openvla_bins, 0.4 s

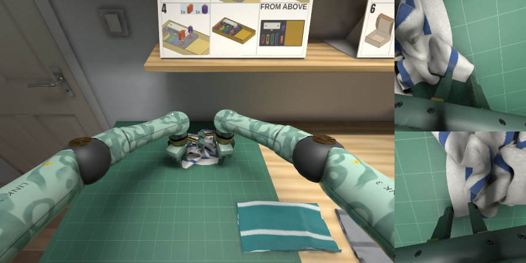R 93 117 712, -4 73 68, -16 -67 72, 30. L -63 126 704, 3 75 66, -46 60 -65, 30. Base. Head 0 43. Camera 1369, 0 -73 -68

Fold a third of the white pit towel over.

128 130 130 128 128 128 70 128 131 131 128 128 128 69 128 128 128 128 128
